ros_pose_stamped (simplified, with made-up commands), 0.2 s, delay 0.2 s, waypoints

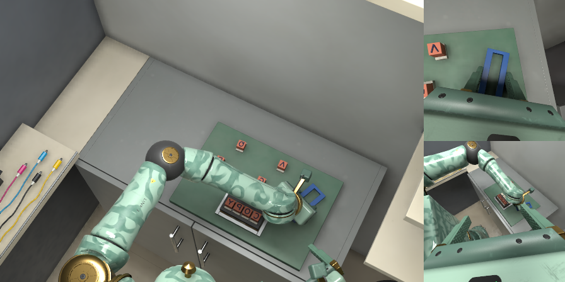R 335 -77 391, 30 70 -65, 94 -32 10, 110. L 600 8 37, 52 -13 -84, -25 -97 0, 49. Base. Camera 72 -129 1470, 33 28 -90, 59 -81 -4
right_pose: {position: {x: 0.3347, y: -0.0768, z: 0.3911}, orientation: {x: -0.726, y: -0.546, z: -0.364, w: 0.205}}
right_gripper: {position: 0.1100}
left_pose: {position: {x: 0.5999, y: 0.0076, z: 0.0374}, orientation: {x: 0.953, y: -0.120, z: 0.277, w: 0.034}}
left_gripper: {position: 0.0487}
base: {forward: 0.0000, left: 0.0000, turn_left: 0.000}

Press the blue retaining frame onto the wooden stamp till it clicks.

right_pose: {position: {x: 0.3343, y: -0.0770, z: 0.3913}, orientation: {x: -0.726, y: -0.547, z: -0.364, w: 0.205}}
left_pose: {position: {x: 0.5941, y: 0.0156, z: 0.0874}, orientation: {x: 0.944, y: -0.174, z: 0.276, w: 0.044}}
left_gripper: {position: 0.0387}
base: {forward: -0.0006, left: 0.0004, turn_left: 0.000}
